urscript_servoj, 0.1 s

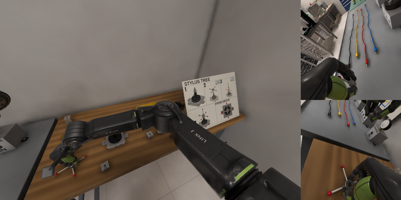R joints 87 -9 -95 79 -107 51 -155, 401 248 875, 0 -1 -100, 35 94 0, 12, tips 15 26 124, 16 63 125, 7 44 69, -10 40 61, -21 40 55. L joints 138 53 -142 97 98 -110 151, 406 439 998, 0 0 -100, 54 -84 0, 9, tips 14 -34 124, 23 -58 125, 6 -59 125, -10 -43 56, -22 -42 51. Torso joints 356. Base. Camera 108 -21 1344, 80 -23 -56, -27 -96 0
servoj([1.5193, -0.1633, -1.6534, 1.3844, -1.8755, 0.8915, -2.6990]) # right
rq_move(222) # right
set_thumb([0.015, 0.026, 0.124]) # right
set_index([0.016, 0.063, 0.125]) # right
set_middle([0.007, 0.044, 0.069]) # right
set_ring([-0.010, 0.040, 0.061]) # right
set_little([-0.021, 0.040, 0.055]) # right
servoj([2.4017, 0.9219, -2.4765, 1.7013, 1.7099, -1.9124, 2.6343]) # left
rq_move(230) # left
set_thumb([0.014, -0.034, 0.124]) # left
set_index([0.023, -0.058, 0.125]) # left
set_middle([0.006, -0.059, 0.125]) # left
set_ring([-0.010, -0.043, 0.056]) # left
set_little([-0.022, -0.042, 0.051]) # left
set_torso([0.356])
set_base([0.000, 0.000, 0.0000])

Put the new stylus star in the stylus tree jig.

servoj([1.5200, -0.1644, -1.6528, 1.3835, -1.8741, 0.8924, -2.6997]) # right
rq_move(255) # right
set_thumb([0.015, 0.033, 0.123]) # right
set_index([0.017, 0.057, 0.123]) # right
set_middle([0.007, 0.044, 0.067]) # right
set_ring([-0.010, 0.040, 0.059]) # right
set_little([-0.021, 0.040, 0.053]) # right
rq_move(255) # left
set_thumb([0.015, -0.047, 0.120]) # left
set_index([0.022, -0.051, 0.123]) # left
set_middle([0.006, -0.054, 0.123]) # left
set_ring([-0.010, -0.043, 0.055]) # left
set_little([-0.021, -0.041, 0.052]) # left
set_base([0.000, 0.000, -0.0001])
